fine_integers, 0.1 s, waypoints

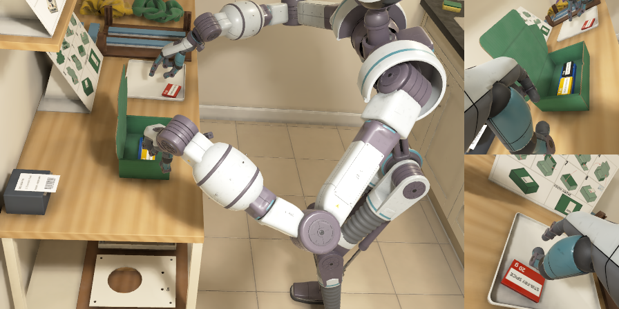R 698 -401 76, 2 -1 -100, 97 -24 2, 0, tips 42 76 137, 34 135 151, 8 50 83. L 736 223 153, 8 -15 -99, -48 86 -17, 23, tips 24 -28 133, 25 -89 135, 9 -54 93. Base. Camera 722 1582 1246, -12 -78 -61, -99 7 11
69768,-40113,7553,24649,19215,175,0,4241,7638,13715,3393,13522,15096,788,5009,8264,73611,22288,15289,-7820,29933,-2570,2338,2398,-2764,13278,2499,-8855,13497,869,-5430,9276,0,0,0

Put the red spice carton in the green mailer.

69664,-40172,7589,24580,19140,305,7406,2501,-716,15412,2358,12959,15298,856,5282,9147,73576,22297,15358,-7935,29963,-2488,2374,2402,-2669,13339,2451,-8880,13499,870,-5431,9318,-9,-10,-7
